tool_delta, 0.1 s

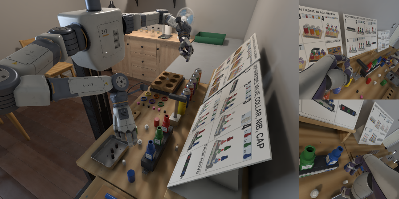R -78 483 393, 1 100 0, 30 -1 -95, 38, tips 15 21 124, 24 74 125, 6 73 125, -10 40 66, -22 39 59. L 159 317 805, -56 64 -52, -68 0 74, 0, tips 33 -78 95, 28 -110 121, 5 -40 64, -9 -38 59, -22 -37 55. Base. Camera 601, 0 60 80, 100 1 0

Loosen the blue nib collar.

R523520483500499551498t500501500i500497500m500498500r500500500l500499499 L500500500500500500500t500500500i500500500m500500500r500500499l500500500 B500500500
